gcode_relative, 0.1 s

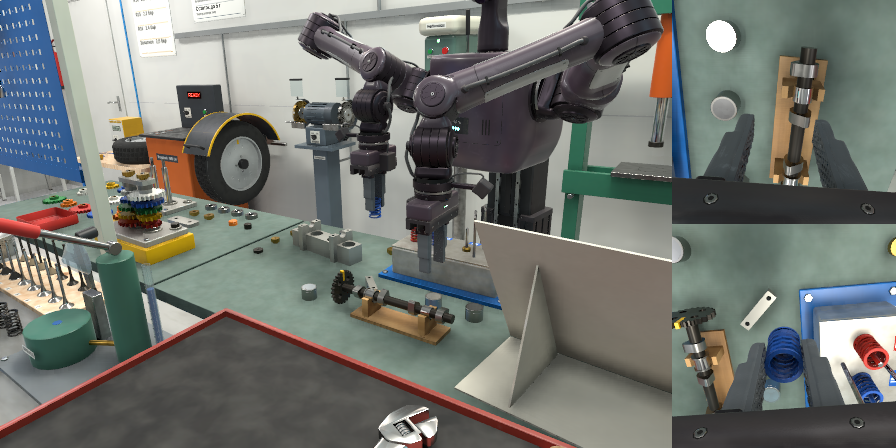R 422 -45 1050, 1 0 -100, -98 -18 -1, 26. L 498 169 999, 0 0 -100, 98 18 0, 45. Base. Camera 1168 679 1360, -62 -71 -32, -74 67 -5

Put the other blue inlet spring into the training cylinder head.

T1 G91 G1 X-11.6 Y15.5 Z9.5 A0.0 B0.0 C0.0 S0.0
T2 G91 G1 X0.8 Y1.3 Z0.2 A-0.2 B-0.2 C-0.5 S44.6
